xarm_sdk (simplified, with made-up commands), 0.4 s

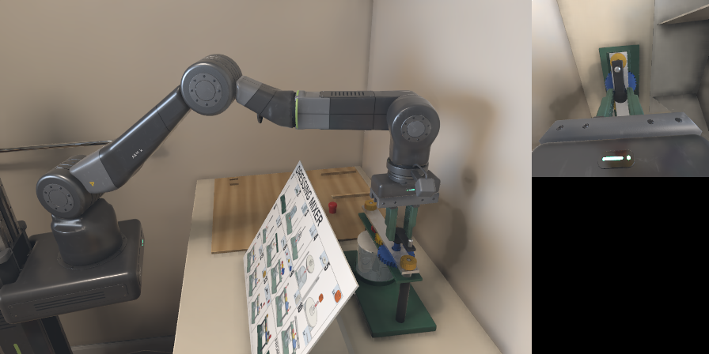R 706 -340 191, 0 0 -100, -99 14 0, 23. Base. Camera 332 -893 632, 19 88 -44, 97 -23 -5
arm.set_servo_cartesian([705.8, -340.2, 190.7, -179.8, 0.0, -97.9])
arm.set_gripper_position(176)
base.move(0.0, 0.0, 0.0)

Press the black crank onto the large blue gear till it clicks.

arm.set_servo_cartesian([705.2, -340.1, 181.0, -179.8, 0.0, -97.9])
arm.set_gripper_position(75)
base.move(-0.2, 0.0, 0.0)
